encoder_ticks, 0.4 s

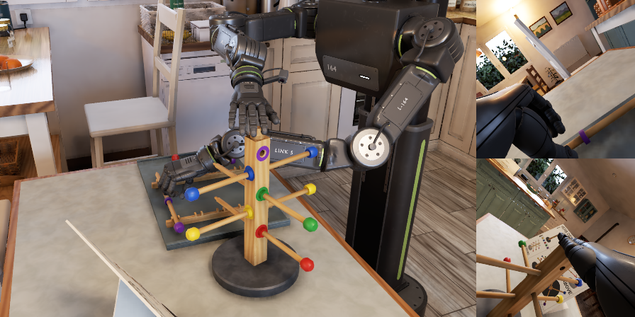R joints 90 5 -88 74 69 -36 23, 589 185 256, 21 30 -93, 53 77 36, 26, tips 46 87 62, 23 121 80, 4 130 84, -15 122 82, -34 103 71. L joints 44 5 -45 69 16 -41 30, 670 -38 67, 30 -27 -92, -89 27 -37, 18, tips 13 -4 105, 17 -33 96, 4 -36 96, -8 -29 83, -18 -34 80. Torso joints 699. Base. Camera 1090 821 611, -53 -73 -44, -81 59 0
3067,2107,1047,2891,2834,1639,2315,26,46,87,62,23,121,80,4,130,84,-15,122,82,-34,103,71,2546,2106,1540,2828,2225,1578,2392,18,13,-4,105,17,-33,96,4,-36,96,-8,-29,83,-18,-34,80,699,0,0,2048

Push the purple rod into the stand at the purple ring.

3066,2096,1038,2870,2863,1618,2291,10,46,87,62,8,110,89,18,104,104,-15,122,82,-34,103,72,2550,2101,1540,2813,2224,1587,2391,18,13,-4,105,17,-33,96,4,-36,95,-8,-29,83,-17,-34,81,698,0,0,2048
